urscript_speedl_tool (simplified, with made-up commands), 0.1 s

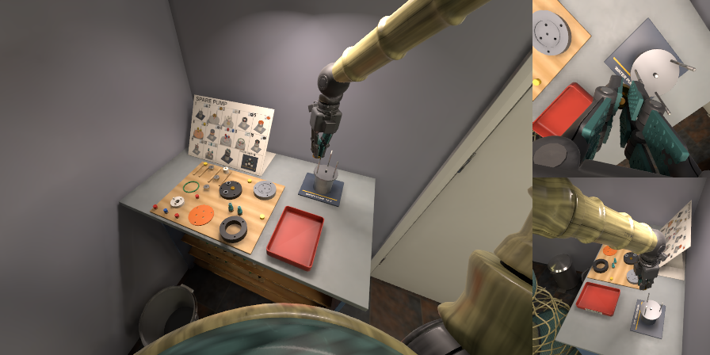R 182 413 588, -1 100 0, 99 1 11, 10. Base. Head -13 43. Camera 1521, 0 68 73, 100 0 0

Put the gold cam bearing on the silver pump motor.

speedl(in_tool([0.024, 0.129, 0.007, -0.01, 0.01, 0.07]), a=5)
rq_move(240)
set_base([0.000, 0.000, 0.00])
set_head([0.00, 0.00])
